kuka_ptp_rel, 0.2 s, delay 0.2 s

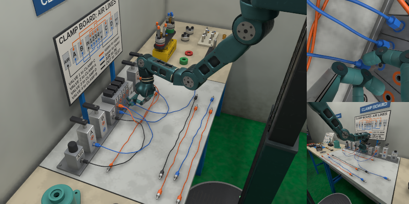R joints 15 28 64 13 -111 -17, 554 -40 40, 43 29 -85, 90 -10 42, 24, tips 0 29 106, 15 8 135, -13 7 135. Torso joints 792. Base. Camera 29 923 973, 31 -71 -64, -92 -40 0

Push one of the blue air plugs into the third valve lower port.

PTP_REL {A1 -0.02, A2 0.02, A3 -0.05, A4 0.00, A5 0.03, A6 0.02}
GRIP(9.5)
